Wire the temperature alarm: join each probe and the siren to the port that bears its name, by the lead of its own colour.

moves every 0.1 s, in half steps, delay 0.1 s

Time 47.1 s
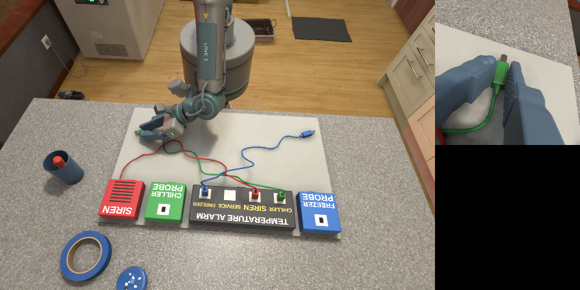C558 R440657367415553503504500600015e497545419

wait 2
R502484501498502499500
R507468498495506493500
R512460491486514486500
R514464488478522480500
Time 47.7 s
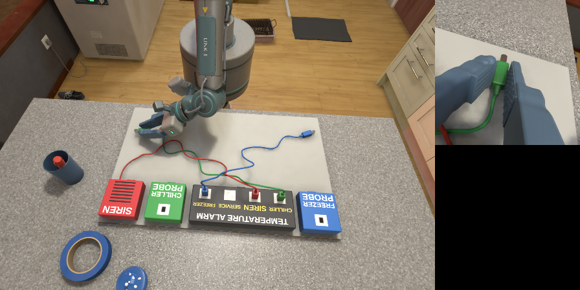C558 R441653366417556504507503600015e497543421

R518470481473526473500
R521474473470528471500
R524476463470530471500
R525480459470530471500
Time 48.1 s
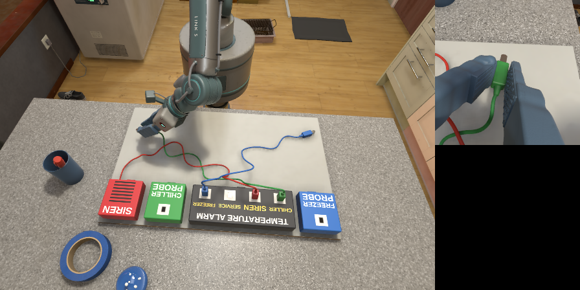C558 R445647361430571506528519594015e495538427

R527482453470530471500
R530484450468530470500
R531488445468530470500
R530490440468530470500
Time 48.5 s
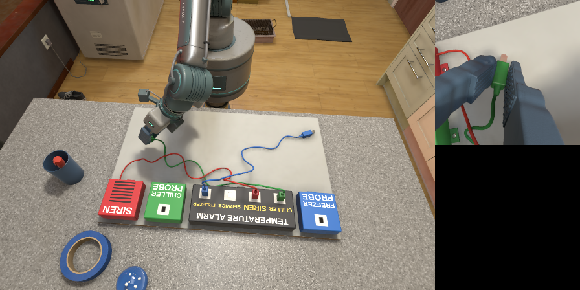C558 R450644352446584504550529582015e493538428

R531492438470530471500
R532492436470530471500
R531494435468528470500
R529494434467530471500
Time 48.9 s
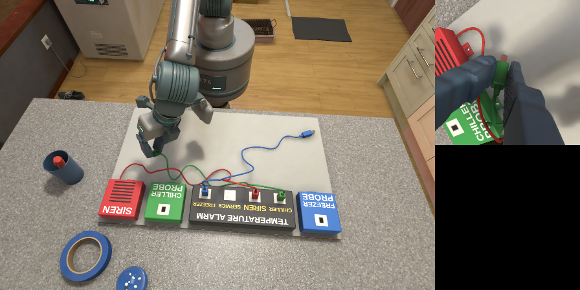C558 R457643339464593494573531561015e491539426

R528494435467530471500
R528494435468530470500
R526494439468528470500
R523496439467528471500
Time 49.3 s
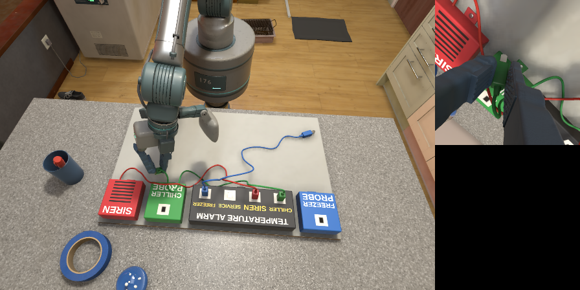C558 R463642324482596479590525536015e488542424

R519494441467530471500
R516496444470530471500
R513496449470528474500
R509498456473524476500
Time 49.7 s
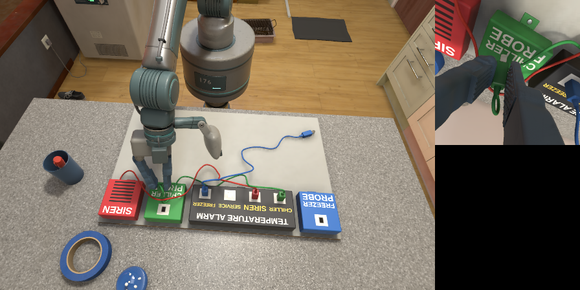C558 R467641311495592460599510511015e486543423

R505498461481516482500
R502500466489508491500
R500500477494504498500
hold
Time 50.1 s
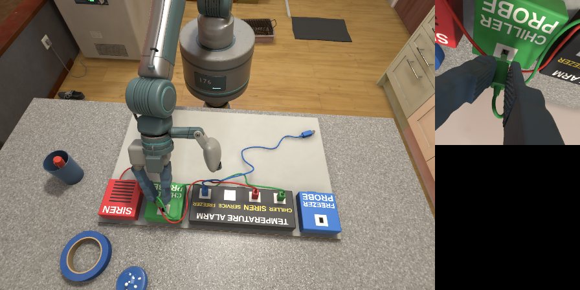C558 R468642301500585448600498497015e485546420

hold
hold
hold
hold
R502500501
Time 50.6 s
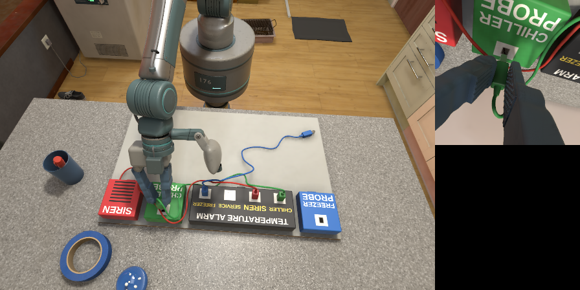C558 R468642301500585447600498496015e485546420

R503504500498502499500
R503510500497504498500
R502516501
R502518504
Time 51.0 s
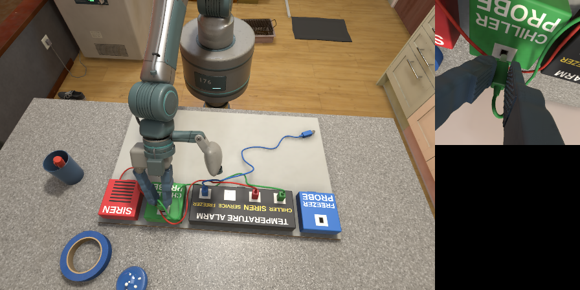C558 R469643301500584446600497495015e485547419

R500518503
R502516504
R500518503
R500522503
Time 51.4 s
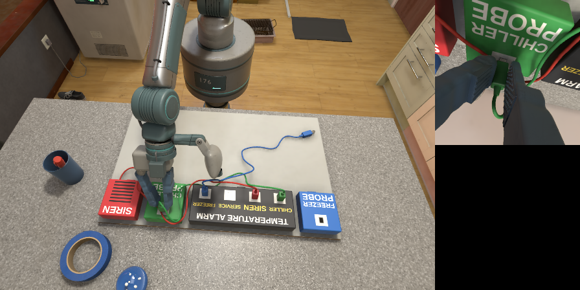C558 R469646301500584446600497495015e485548418

R502526501
R503530502504500498500
R502532501
R502528501
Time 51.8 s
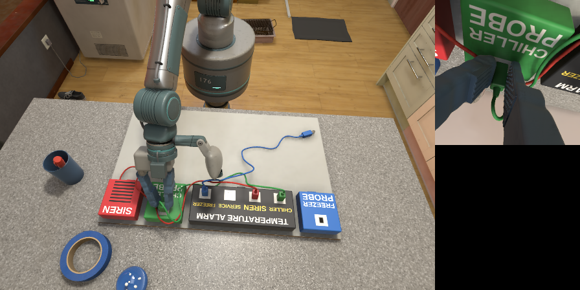C558 R469648301499583445600497495015e485549418

hold
R503526502
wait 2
R502498501503500500512
R503498502
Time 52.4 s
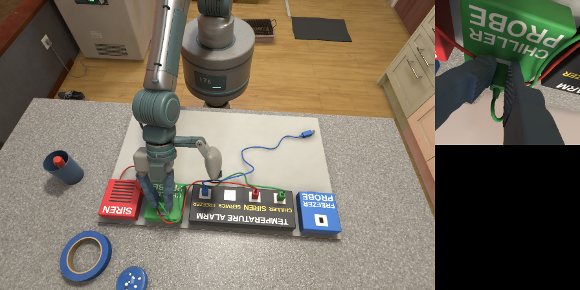C558 R468649301500584445600497494015e484549417

hold
hold
R504496511
R505490517
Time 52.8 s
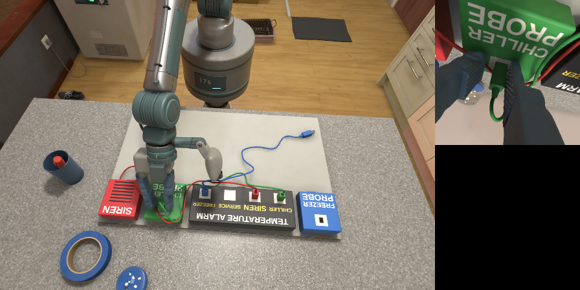C558 R469649300500584446600497494027e485549417

R506480531
R508472542501500498500
R512472546511506493500
R519478543522514485500
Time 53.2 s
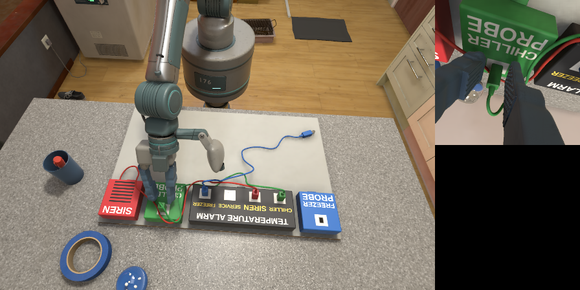C558 R470646306500584446600496494027e485544422

R535484546533520478500
R553486552538524474500
R574488558540526473500
R592492560540526473500
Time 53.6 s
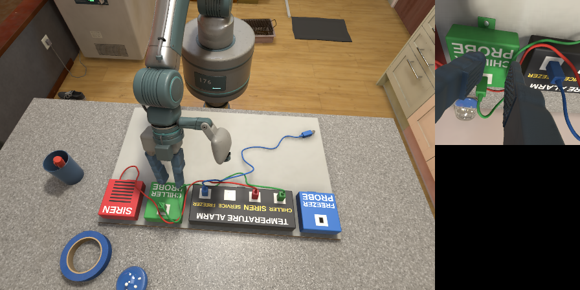C558 R477642316507593464597485480027e487542424

R607494564540526473500
R617494565540524473500
R623496564540524473500
R626498564537524473500
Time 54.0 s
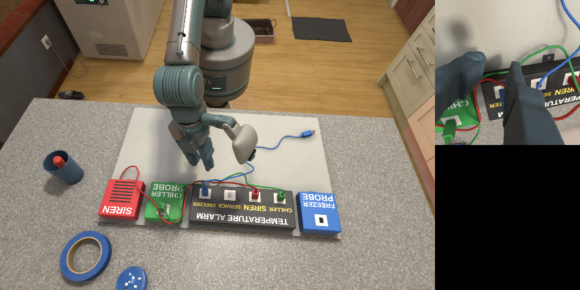C558 R498641328521597488587476457027e492542423

R627498562537524473500
R627498562537522473500
R627500559537522473500
R627502559537524473500
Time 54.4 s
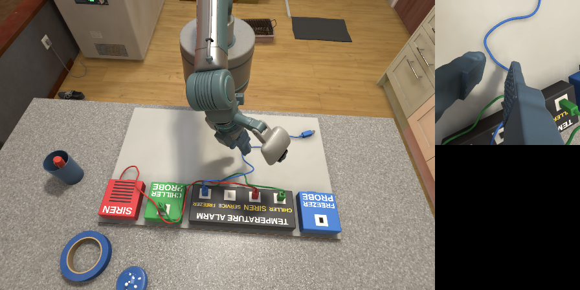C558 R524641341538592508573475436027e499543422

R625504558538524471500
R621506557539526470500
R610508551539526470500
R598512544539526470500
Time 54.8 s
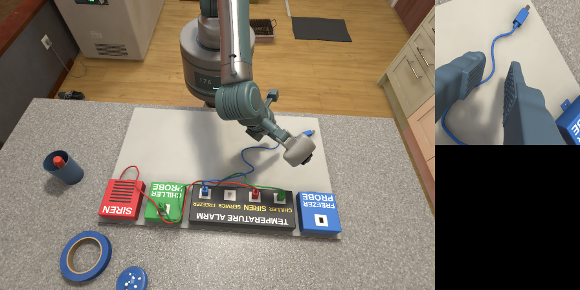C558 R547642351555581521558481421027e505545420

R577514535537524473500
R560516527533522475500
R542518521525516481500
R530518514516510487500
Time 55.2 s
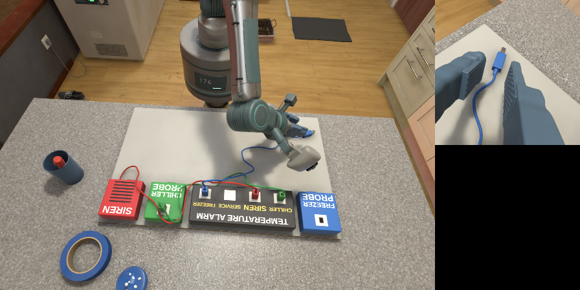C558 R565645359573562529540495409027e509550416

R515510507508506493500
R503502505
hold
hold
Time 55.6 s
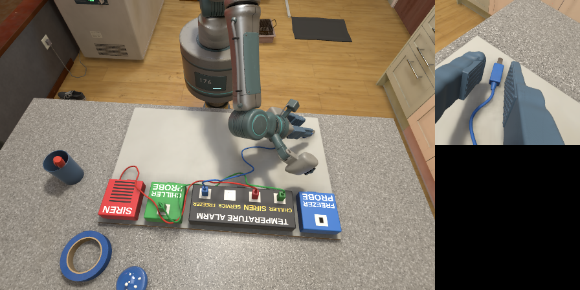C558 R571648361580553529533502406027e510553413

R503506502498500499500
R506514505
R511520506498502499500
R512520507
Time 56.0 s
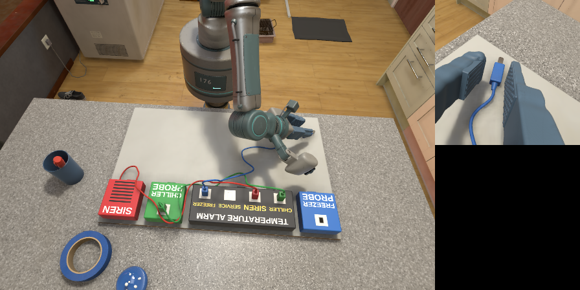C558 R572650361580553529533501406027e510554413

R514520508
R512518507
R508514506
R506508505
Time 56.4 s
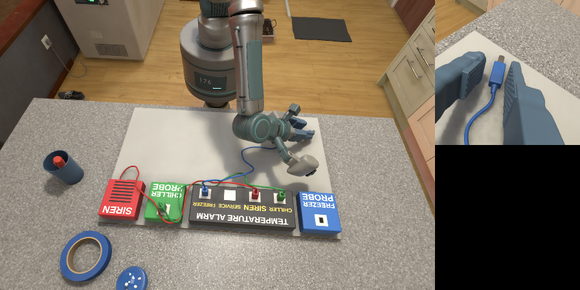C558 R574654362580552528533500406027e512556411

R502502504
hold
hold
R500500503500500500473
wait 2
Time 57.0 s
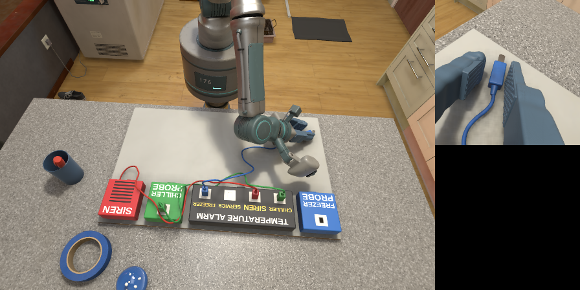C558 R576656362580552528533500405027e512557411

hold
hold
hold
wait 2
R496482499496498502500
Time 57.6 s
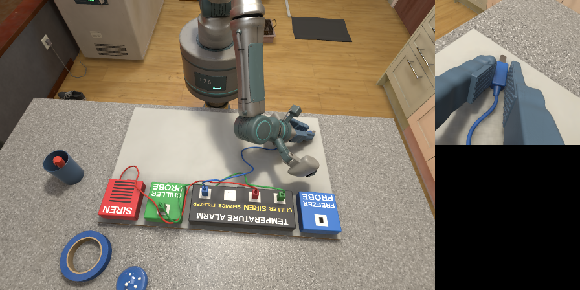C558 R576656362581552528533500405015e512557411

R492464497492494504500
R490452490483488512500
R490456484472482519500
R491456473466478524500
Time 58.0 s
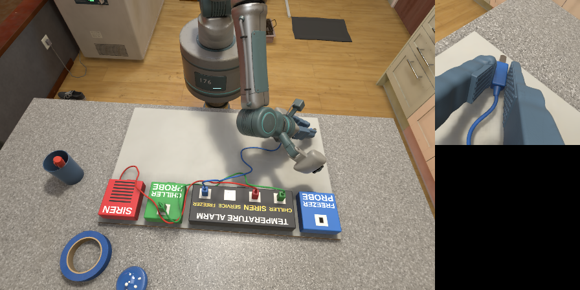C558 R574650360576559528538494408015e512553414

R491458463465476526500
R490462454463476524500
R493468448462476526500
R492474443462476526500
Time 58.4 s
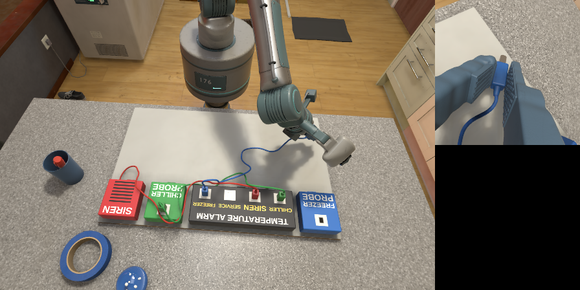C558 R573643353561576523554482418015e515548419

R493476438462476526500
R494482434462476526500
R495484429462476526500
R494490427462476526500
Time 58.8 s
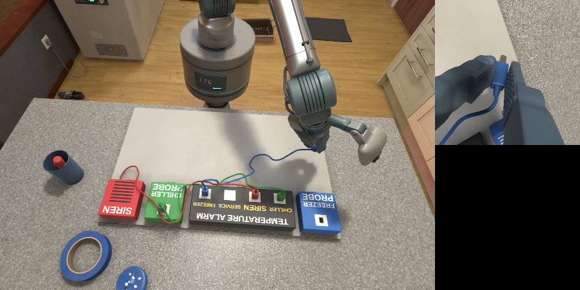C558 R572638338540591507574473438015e520548420

R494494427462476526500
R494498427462476526500
R494500427462476526500
R495502429460474525500
